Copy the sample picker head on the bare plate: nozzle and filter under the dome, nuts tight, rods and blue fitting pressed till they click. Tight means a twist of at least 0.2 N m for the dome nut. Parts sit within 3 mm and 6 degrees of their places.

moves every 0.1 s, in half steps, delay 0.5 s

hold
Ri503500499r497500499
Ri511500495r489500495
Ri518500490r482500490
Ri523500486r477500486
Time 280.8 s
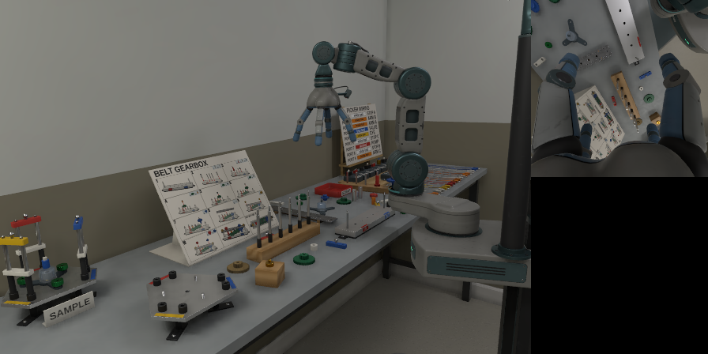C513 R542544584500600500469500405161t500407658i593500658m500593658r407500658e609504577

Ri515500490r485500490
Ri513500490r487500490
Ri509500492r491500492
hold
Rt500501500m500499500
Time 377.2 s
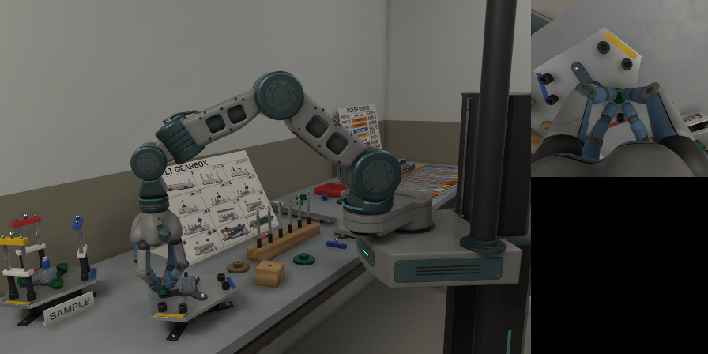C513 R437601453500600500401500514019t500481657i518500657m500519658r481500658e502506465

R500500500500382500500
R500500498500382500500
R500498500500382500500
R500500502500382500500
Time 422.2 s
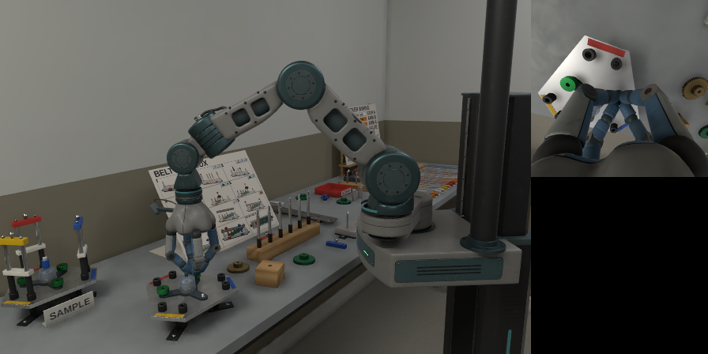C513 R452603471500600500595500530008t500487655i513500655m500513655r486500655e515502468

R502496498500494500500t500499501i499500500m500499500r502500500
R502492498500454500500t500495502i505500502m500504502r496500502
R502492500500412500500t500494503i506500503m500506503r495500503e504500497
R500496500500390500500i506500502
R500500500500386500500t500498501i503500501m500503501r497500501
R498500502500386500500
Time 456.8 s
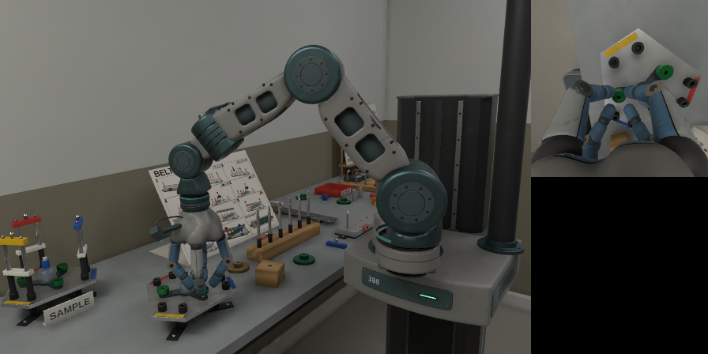C513 R459600450500600500489500599029t500476658i524500658m500524658r477500657e519498434

R500500500500396498500i501500501m500501501
R500500500500394498500m500501501e502504498
R500500500500394500500
R500500500500396500500
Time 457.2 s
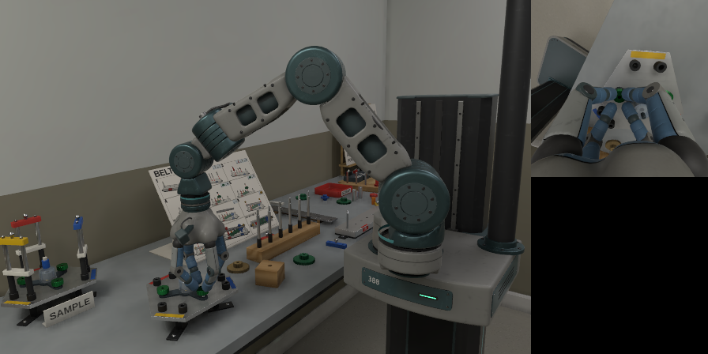C513 R459600450500600500424500565017t500482657i517500657m500517657r481500657e520498434

R500500500500396500500
R500500500500396500500
R500498500500396500500
R500502500500402500500
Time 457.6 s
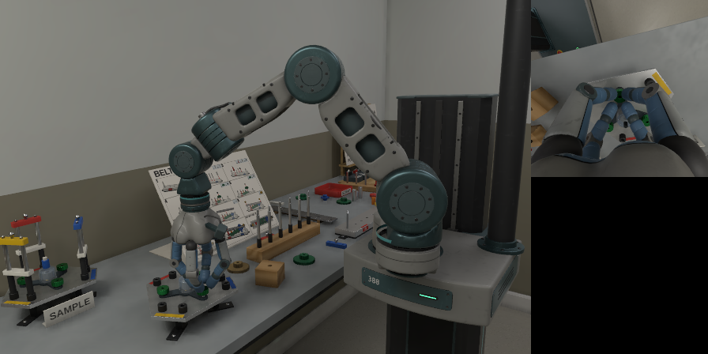C513 R460600450500600500400500493018t500481658i518500658m500518658r482500658e520498434

R500512500500438500500e498510498
R500518500500476500500
R500512498
R500510500
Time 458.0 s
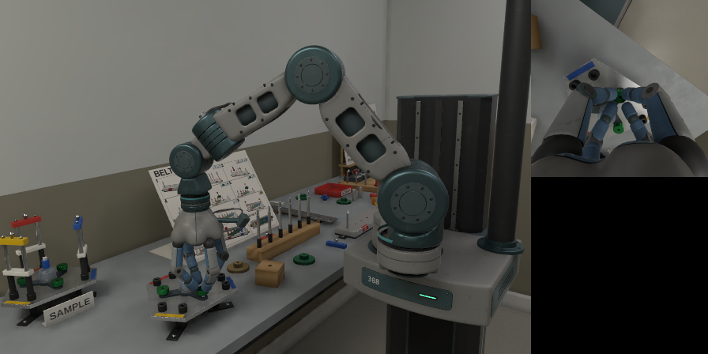C513 R460600450500600500433500426018t500481658i518500658m500519658r482500658e519498434

hold
hold
Rt500505497i492500496m500492496r508500496
hold
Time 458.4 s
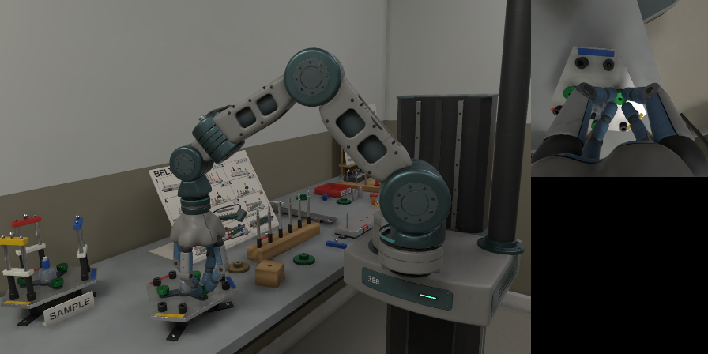C513 R459602450500600500465500406018t500481658i518500658m500518657r482500658e519499434

R500508500502528500500t500505498
R500508500502572500500t500503499
R500510500500606500500r506500498
R500510500500618500500t500502499i494500498m500495498r504500498
R500510500500620498500t500503499m500494498r506500498
R500510500500620500500t500504499i492500497m500492497r507500497
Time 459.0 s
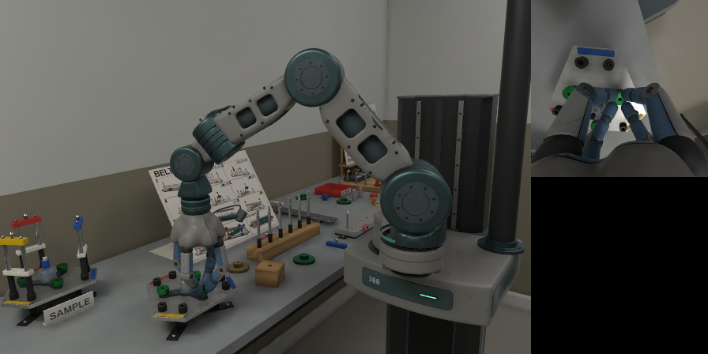C513 R459602450500600500463500407014t500484656i517500656m500517656r484500656e519499434

R500510500500620500500t500503499i491500496m500491496r508500496
R500512500500620500500t500504498i490500495m500490495r509500495e498508500
R498512500498620500500t500505497i489500494m500489494r510500494e498510500
R498512500500620500500t500506497i487500493m500488493r511500494
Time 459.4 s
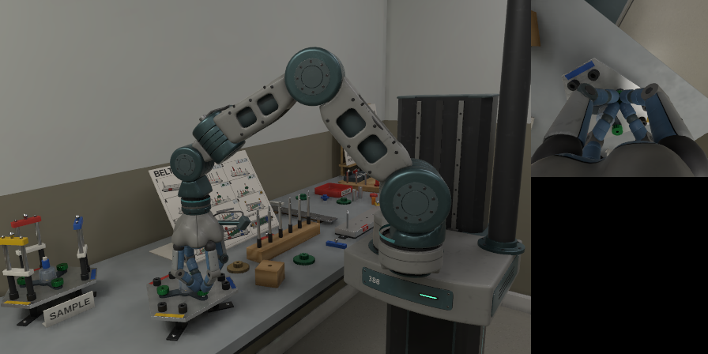C513 R460602450500600501410500456009t500486655i514500655m500514655r487500655e519499434

R498512500500618500500i486500493m500487493r512500493
R498512500500618500500t500507496i485500492m500486492r514500492
R498512502500620500500t500508496i484500491m500485491r515500492
R498512502500620500500t500509495i483500490m500484490r516500491
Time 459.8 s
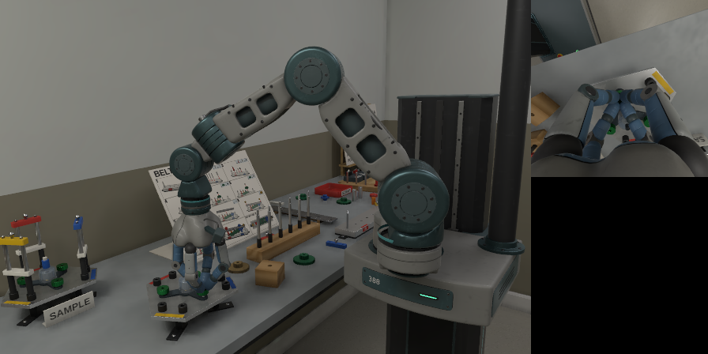C513 R460602450500600500408500540008t500487655i514500655m500513655r487500655e519499434

R498512502500620500500i482500490m500482490r517500490
R498512502500620500500t500510494i481500489m500481489r518500489
R498512502500620500500t500511494i480500488m500480488r519500488e500508498
R498512502502620500500i479500487m500479487r520500487
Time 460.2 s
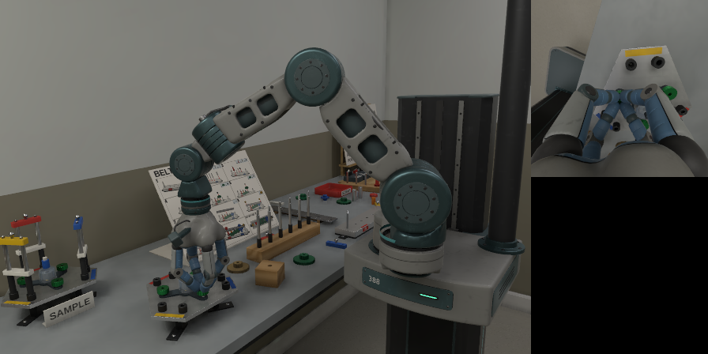C513 R460602449500600500470500595008t500487655i514500655m500513655r487500655e519499434

R499512504502620500500t500512493i478500486m500478486r521500487
R499512504500620500500t500513492i477500485m500477485r522500486
R499512504500596500500t500514492i476500484m500476484r523500485
R501512504500550500500i475500483r524500484
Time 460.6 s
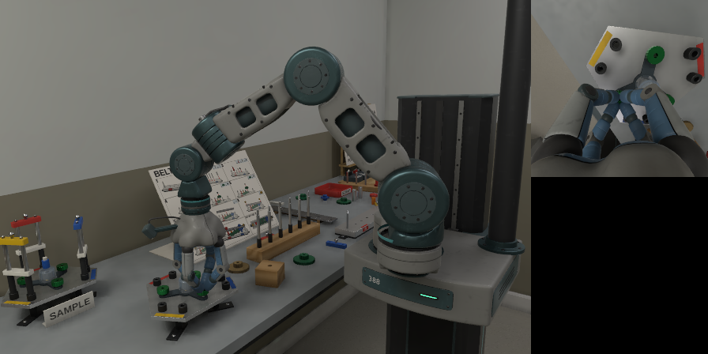C513 R460602449500600500552500585008t500487655i514500655m500513655r487500655e519499434

Rt500515491i474500483m500474483r525500483
Ri473500482m500473482r526500483
Rt500516490i472500481m500472481r527500481
R500506502t500515491i474500483m500475483r524500484
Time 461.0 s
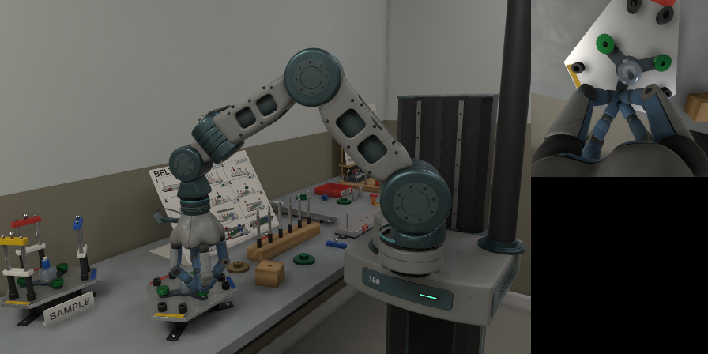C513 R459602449500600500598500518008t500487655i514500655m500513655r487500655e519499434

R500498502t500507496i486500492m500486492r513500492
R500494502500478500500t500498501i499500500m500499500r499500500
R500490502500434500500t500495502i505500502m500505502r494500502
R500490502500400500500t500494503i506500503m500506503r493500503
R500498500500388500500i506500502e504502497
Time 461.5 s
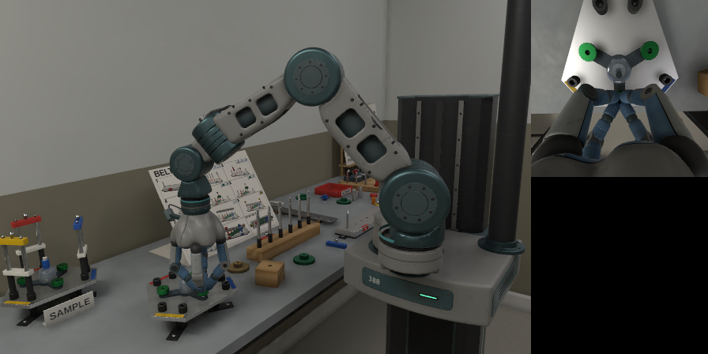C513 R459602449500600500600500506008t500487655i514500655m500513655r487500655e519499434

R500500500500386500500t500498501i502500501m500503501r498500501
R500500500500386500500m500501500
R500500500500388500500
R500502500500388500500t500501500
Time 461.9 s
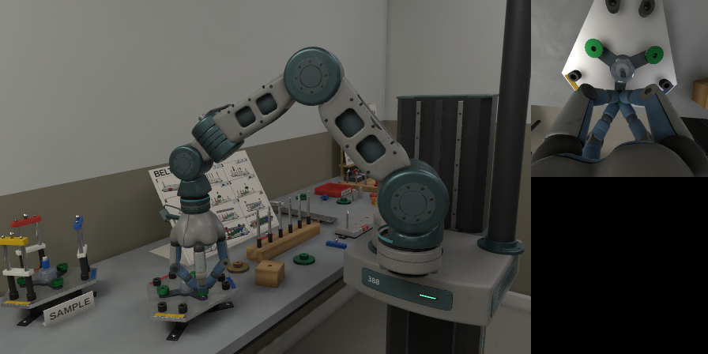C513 R460601450500600500593500536012t500484656i515500656m500515656r485500656e519498434

R500500500500388500500
R500500500500388500500
R500500500500388500500
R500500500500386498500
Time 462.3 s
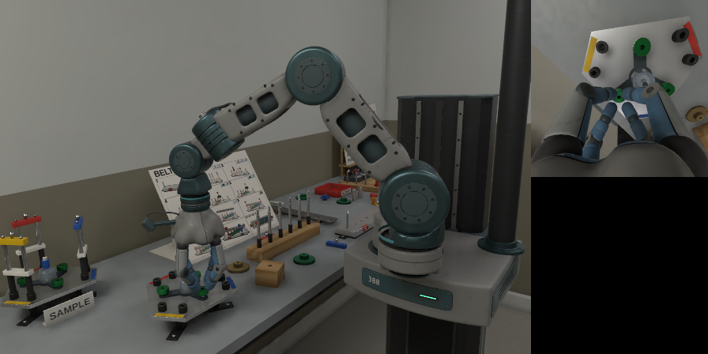C513 R459601450500600500536500593019t500481658i519500658m500519658r481500657e519498434

R500500500500386498500e500508498
R498500500500388500500
R502500500500388500500
R500500500500388500500
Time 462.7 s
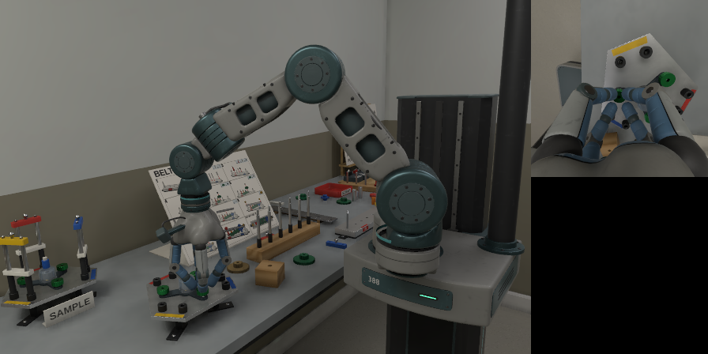C513 R460601450500600500456499590018t500482658i519500658m500519658r481500657e519498434

R500502500500388498500
R500500500500388500500e500506498
R500500500500386500500
R500500500500386500500
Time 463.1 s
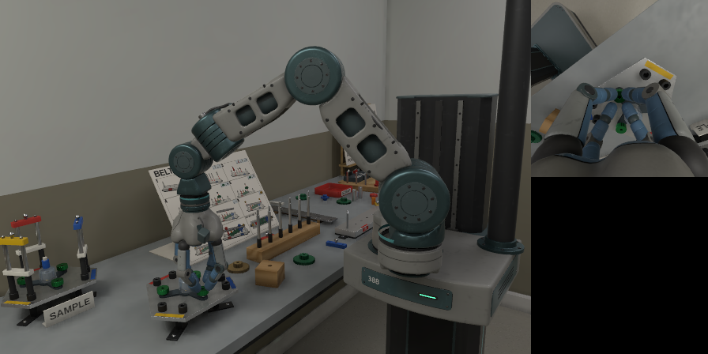C513 R459600450500600500404500528018t500482658i519500658m500519658r481500657e519498434

R500500500500388500500
R500500500500388500500
R500506500500412500500
R500516500502456500500
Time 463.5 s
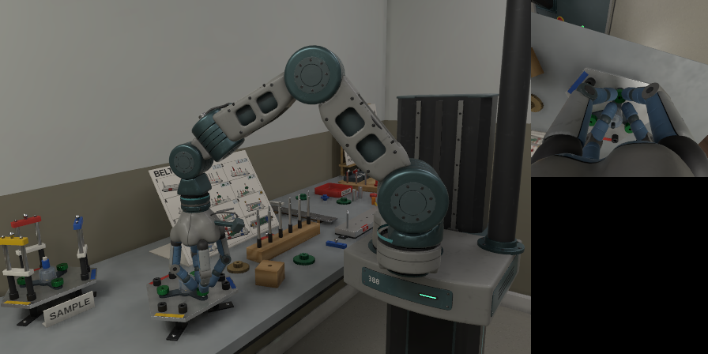C513 R459601450500600500415500448018t500482658i519500658m500519658r481500657e520499434

R500518500
hold
hold
Rt500505498i492500497m500493497r508500497
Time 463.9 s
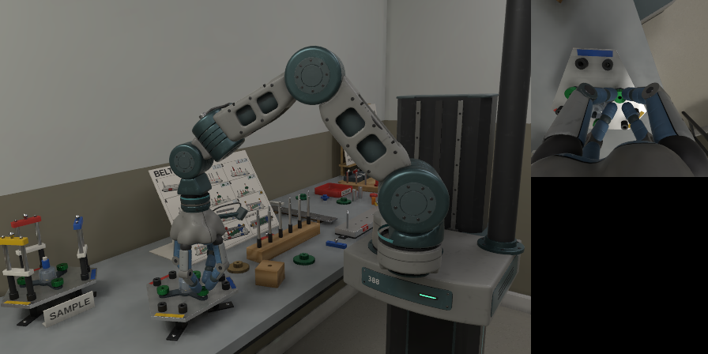C513 R460601450500600500479500402018t500482658i519500658m500519658r481500657e519498434

Rt500506497i492500496
R500510500500508500500m500493497
R500510500500546500500t500504498
R500510500500588500500i493500497m500493497r506500497
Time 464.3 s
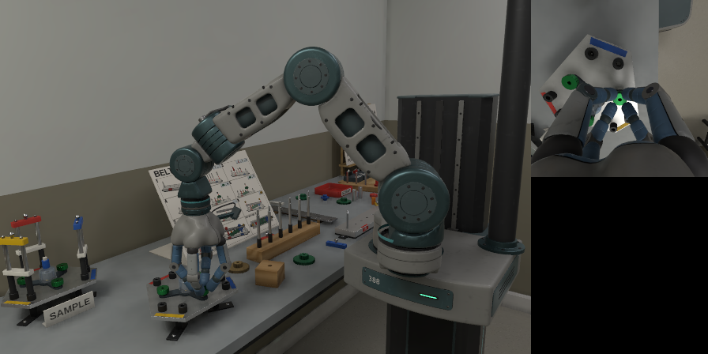C513 R459602450500600501490500400018t500482658i518500657m500519657r481500657e519499434

R500510500500610500500e498508500
R500510500500616500500e500510498
R500510500500616500500
R500510500498616500500
R500512500498616500500t500503499i495500498m500496498r504500498
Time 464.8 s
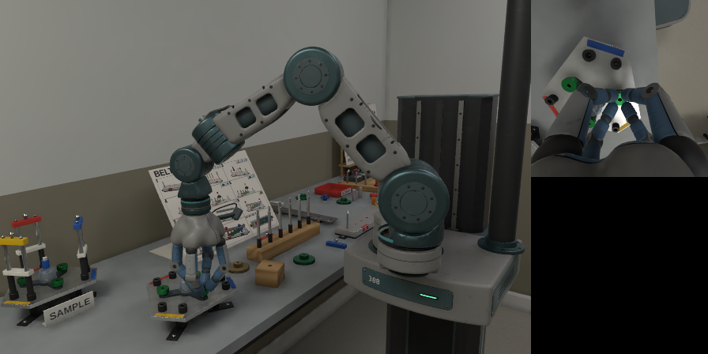C513 R460602450500600501469500405014t500485656i517500656m500517657r483500657e518499434

R500512500500616500500i494500498m500495498r505500498
R498512500500616500500t500504498i492500496m500493497r506500497
R498512500500616500500t500504498i491500496m500492496r507500496
R498512502500616500500t500505498i490500495m500491496r508500496
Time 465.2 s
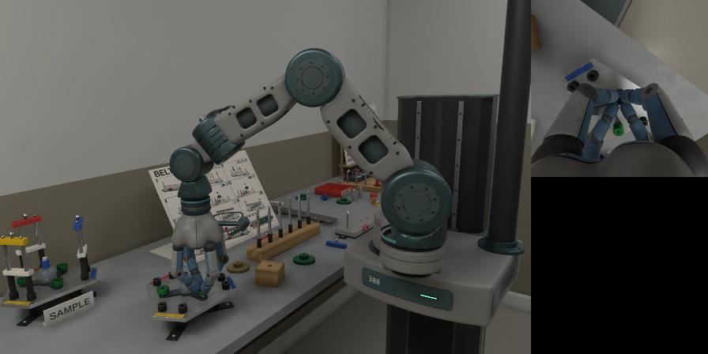C513 R460602450500600501409500458009t500486655i514500655m500514655r487500655e519499434

R498512502500614500500i489500494m500490495r510500495
R498512502500614500500t500506497i488500494m500489494r511500494e498508500
R498512502500616500500t500507497i487500493m500488494r512500494e500510500
R498512502500616500500t500508496i486500492m500487493r513500493
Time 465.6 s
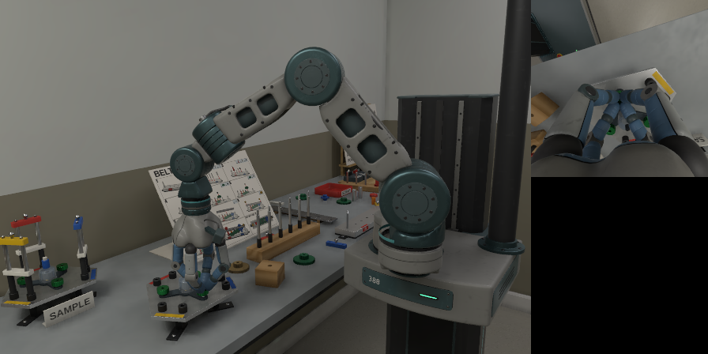C513 R460602450500600500408500539008t500487655i514500655m500514655r487500655e519499434

R498512502500616500500i485500492m500485492r514500492
R498512502500616500500t500509495i483500491m500484491r515500491
R498512502500616500500t500510495i482500490r516500491
R498512502502616500500t500511494i481500489m500482490r517500490
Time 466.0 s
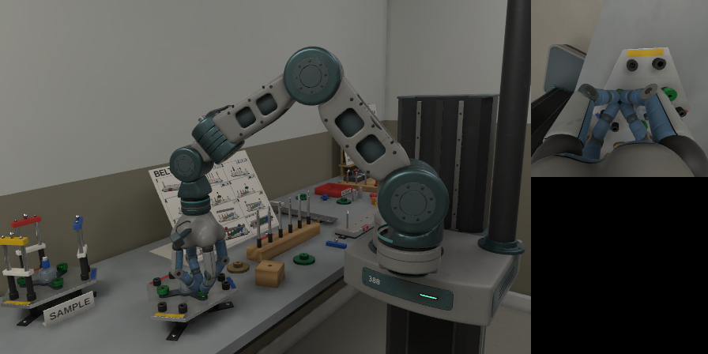C513 R460602449500600500466500594008t500487655i514500655m500513655r487500655e519499434

R498512502502616500500i480500488m500481489r518500489
R500512502500616500500t500512493i479500487m500480488r519500488
R500512502500608500500t500513493i478500487m500479487r520500488e500508500
R500512502500570500500t500514492i477500485m500478486r521500486
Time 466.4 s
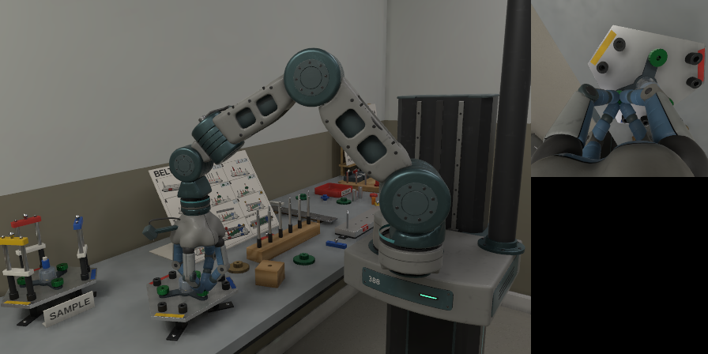C513 R460602449500600500546500589008t500487655i513500655m500513655r487500655e518499434

R500512502502528500500m500477485r522500485
Rt500515491i475500484m500476484r523500485
Ri474500483m500475484r524500484
R500510502500502500500t500516491
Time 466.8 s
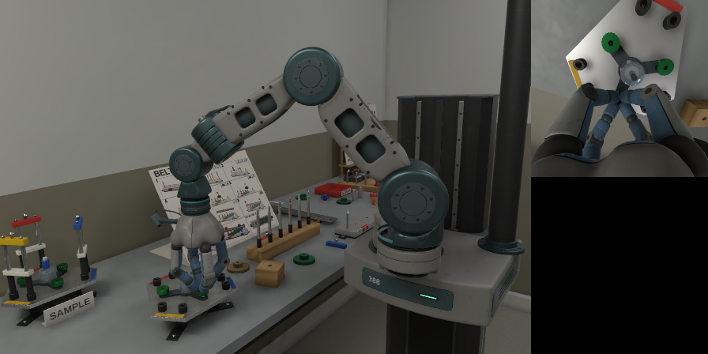C513 R459602449500600500596500526007t500487655i513500655m500513655r487500655e519499434

R500504502t500511494i481500488m500481489r518500489
R500496502500494500500t500502499i494500497m500494497r505500498
R500492502500454500500t500495502i504500502m500504502r496500502
R500490502500410500500t500494503i505500503m500505503r494500503
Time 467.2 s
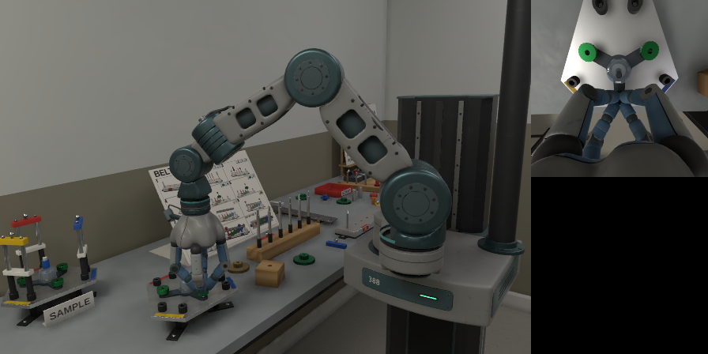C513 R459602449500600500600500506007t500487655i513500655m500513655r487500655e519499434

R500494502500388500500t500494503i507500503m500507503r494500503
R500500500500382500500i504500501m500504501
R500500500500382500500i501500500m500501500r499500500
R500500500500382500500t500500499e502504498
R500500500500382498500
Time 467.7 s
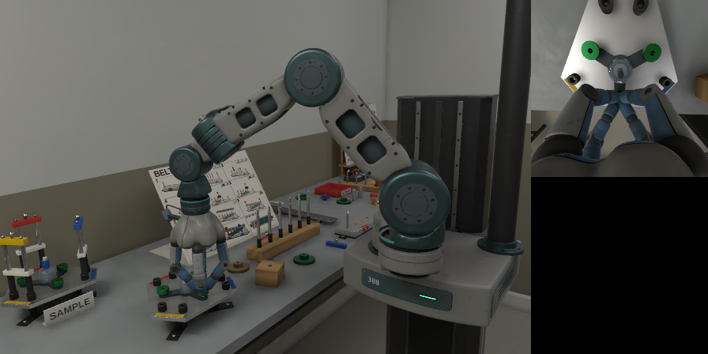C513 R459601450500600500596500528010t500485656i514500656m500514655r486500656e519499434

R500500500500382498500
R498502500500384500500
R500502500500384500500
R502500500500382500500
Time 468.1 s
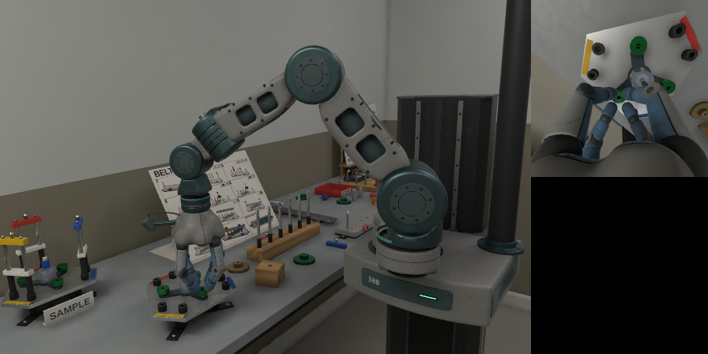C513 R460601450500600500541500591019t500481658i519500658m500519657r481500658e519498434

R500498500500382500500e500504500
R498500500500382498500
R500500500500382498500
R500500500500382500500
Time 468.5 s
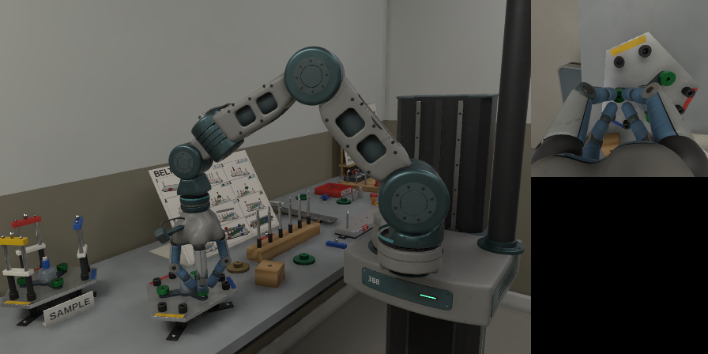C513 R459601450500600500458500591019t500481657i519500657m500519657r482500657e519498434

R500500500500382500500
R500500500500384500500e502504498
R500500500500384498500
R502500500500382500500
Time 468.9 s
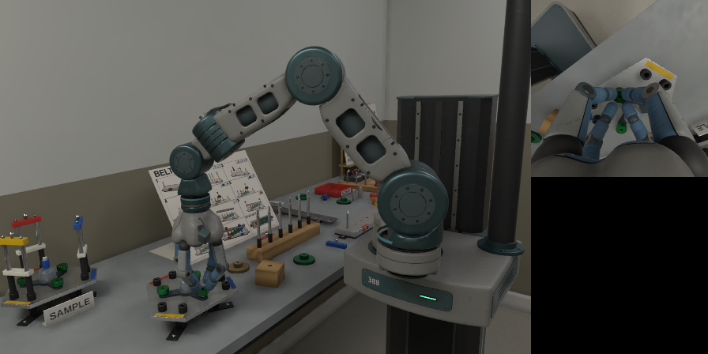C513 R459601450500600500404500526019t500481657i519500657m500519657r482500657e519498434

R500502500500382500500
R500500500500382500500
R500500500500382500500
R500500500500382500500e502504498
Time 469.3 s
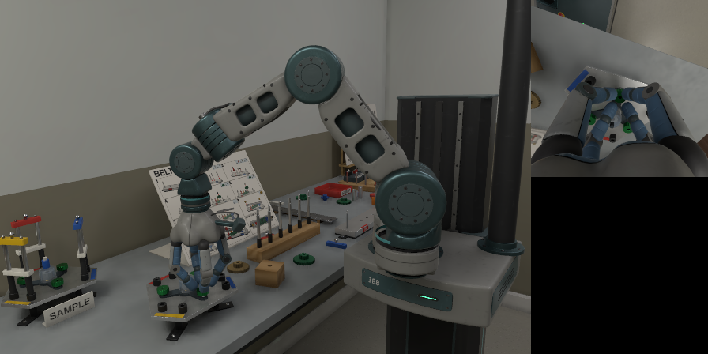C513 R459601450500600500417500444019t500481657i519500657m500519657r482500657e519499434

R500502500500390500500
R500510498500432500500
R500518500500474500500
R500516500
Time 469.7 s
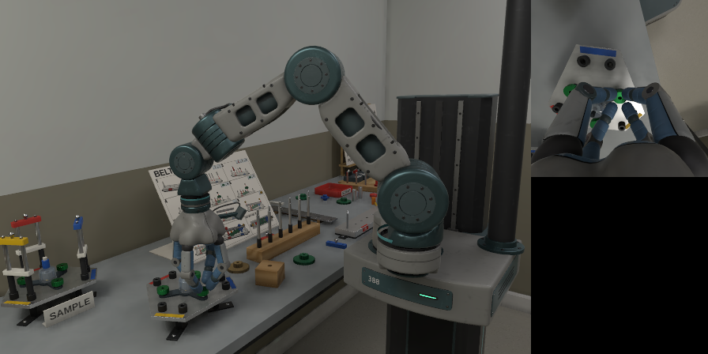C513 R460601450500600500489500401019t500481657i519500657m500519657r482500657e519498434

hold
hold
Rt500504498i492500497m500493497r507500497
hold
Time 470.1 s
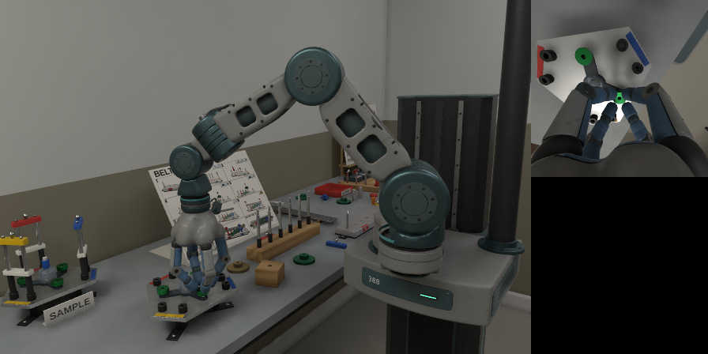C513 R459602450500600500550500413019t500481657i519500657m500519657r482500657e518499434

R500508502502528500500
R500510502502574500500
R500510500500606500500
R500510500500618500500r507500497
R500510502500620500500
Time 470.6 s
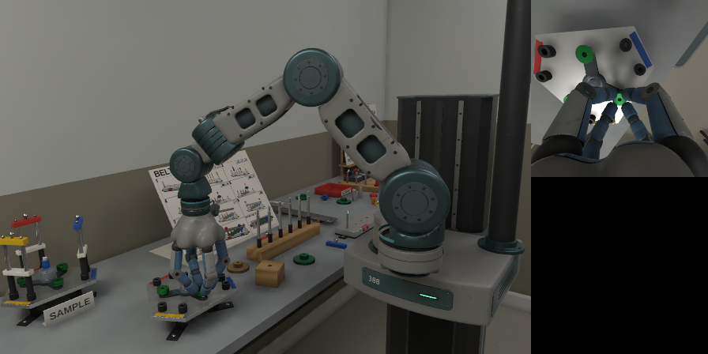C513 R459602450500600500551500414016t500482656i517500657m500517657r482500657e518499434

R500510502500622500500
R498510502500622500500e498508500
R498510502500620500500e498510500
R500510502500620500500e498506500
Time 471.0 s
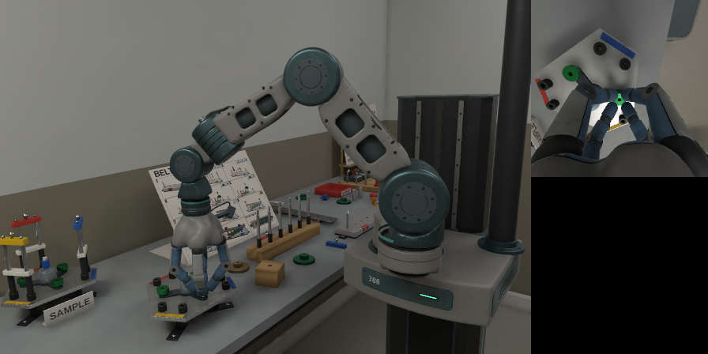C513 R460602450500600500488500401015t500483656i517500657m500517657r482500657e518499434

R500510502500620500500e496504503
R500510502500620500500e496504501
R500510502500620500500e496504503
R500510502500622500500e496504501
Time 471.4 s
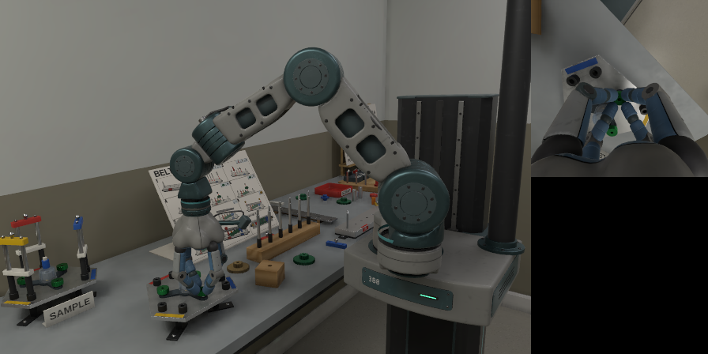C513 R460603449500600500417500445015t500483656i517500657m500517656r483500656e519499434

R500510502500622500500
R500510502500620500500
R500510502500620500500
R500510502500620500500
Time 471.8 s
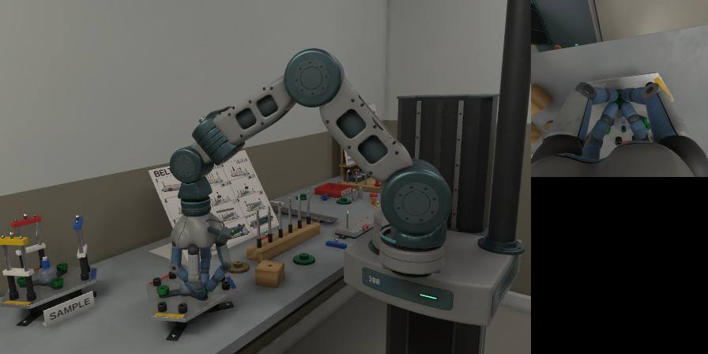C513 R459603449500600500404500527015t500483656i517500657m500517656r483500656e519499434

R500510502500620500500
R500510502500620500500
R500510502500620500500
R500510502500620500500e498508500
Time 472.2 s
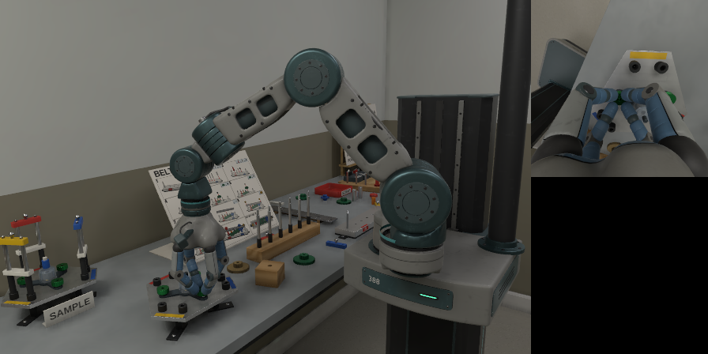C513 R459603450500600500459500591015t500483656i517500657m500517656r483500656e519499434

R500510502500622500500e500508500
R500510500500622500500e498508500
R500510500500620500500
R500510500500594500500
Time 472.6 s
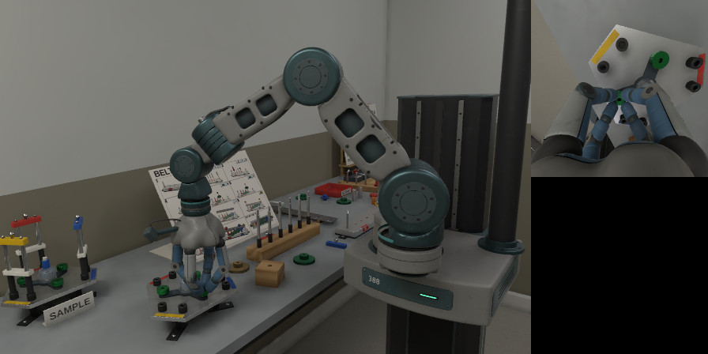C513 R459603450500600500542500591015t500483656i517500657m500517656r483500656e518499434

R500510500500548500500t500501500i493501496
hold
hold
R500502500i495501498r506501498
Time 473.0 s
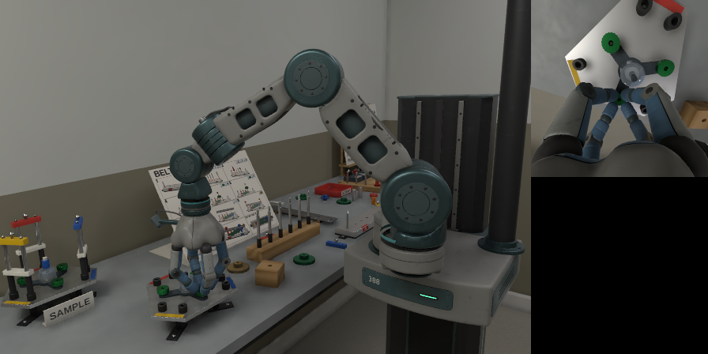C513 R460603450500600500596500526015t500483656i517500657m500517656r483500656e519499434

R500494500500494498500i498501500
R498492502500454500500t500502499i497500499
R498494502500410500500t500503498i496500498m500497498r503500498
R500496502500388500500t500497502i506500503m500506503r494500503
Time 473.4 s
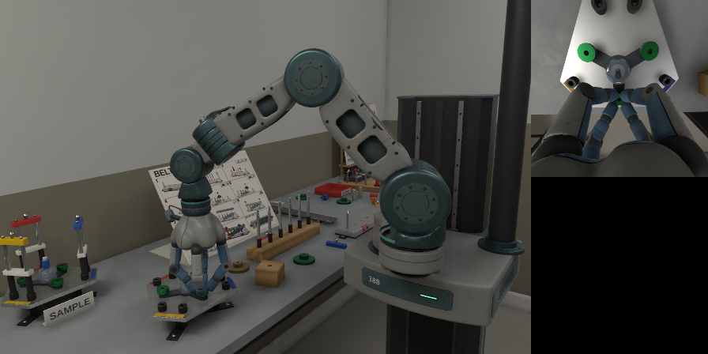C513 R460603450500600500600500506015t500483656i514500655m500517656r483500656e519499434

R500498500500384500500r494500503
R500500498500382500500
R500500500500382500500e502504498
R500500500500382500500
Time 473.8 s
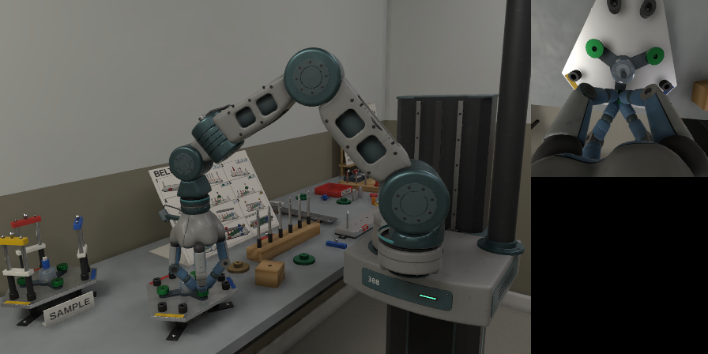C513 R459601450500600500592500538009t500485655i512500654m500512654r488500655e519499434

R500500500500382500500
R500502500500382498500
R500500500500382498500
R500500500500382500500
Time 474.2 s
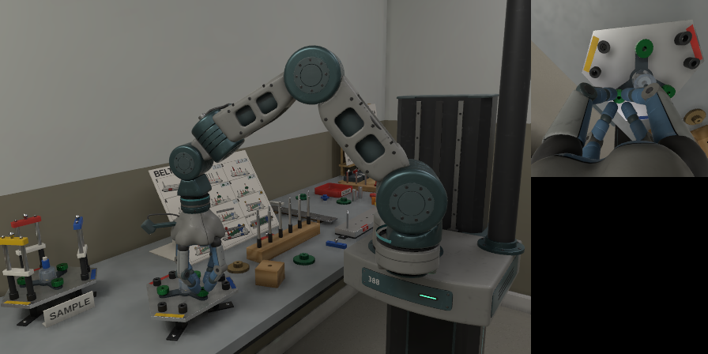C513 R459601450500600500531500595018t500481658i518500657m500518657r482500658e519498434

R500500500500384500500
R500500500500384500500e502506498
R500500500500382500500
R500500500500382500500
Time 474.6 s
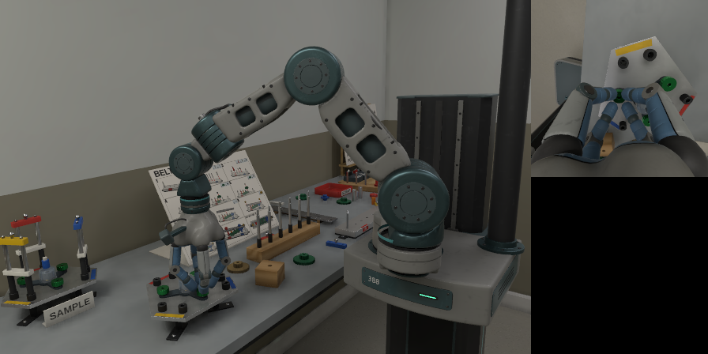C513 R459601450500600500448500585018t500481658i518500658m500518658r482500658e519498434

R500500500500382498500
R500500500500382498500
R500500500500382500500
R500500500500384500500e502504498
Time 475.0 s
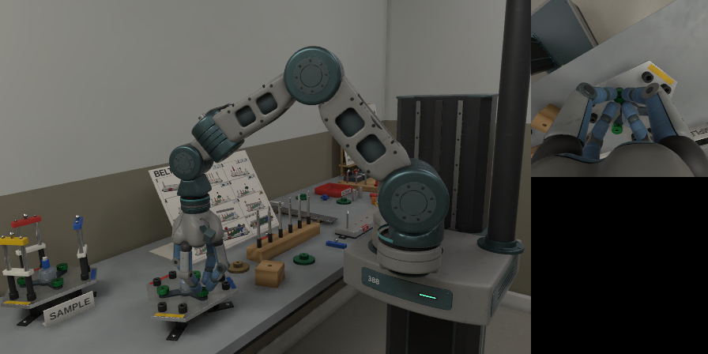C513 R459601450500600500401500516018t500481658i518500658m500518658r482500658e519499434

R500500500500384500500
R500500500500382500500
R500500500500382500500
R500500500500382500500
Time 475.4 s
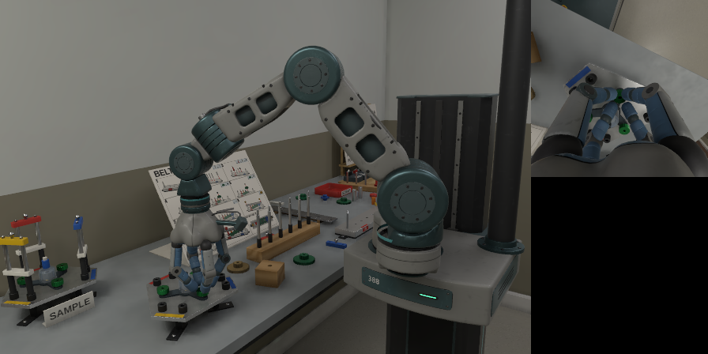C513 R460601450500600500424500435018t500481658i518500658m500518658r482500658e519498434

R500502500500390500500
R500510500500430500500
R500518500
R500514500
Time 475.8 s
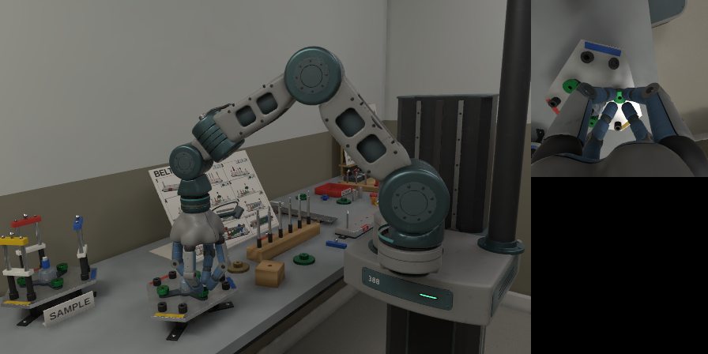C513 R459601450500600500500500400018t500481658i518500658m500518658r482500658e519498434

Rr499500500
hold
Rt500501500
Rt500505498i493500497m500493497r507500497
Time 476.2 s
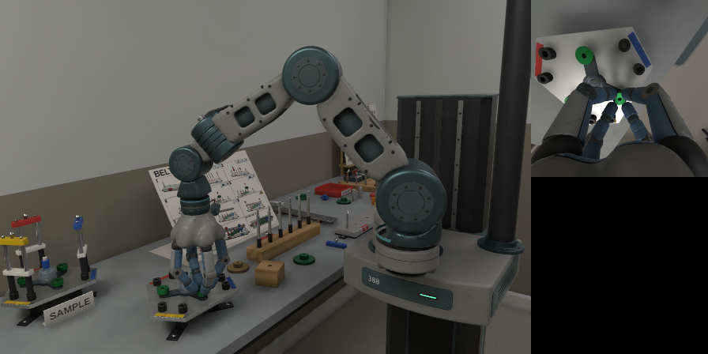C513 R459602450500600500551500414018t500481658i518500658m500518657r482500657e518498434

Rt500506497i492500496
R500510500500508500500m500493497r508500497
R500510500502548500500t500504498i493500497r507500497
R500510500502592500500m500493497
R500510500500616500500e500512498
R500512500500620500500
R500512500500620500500
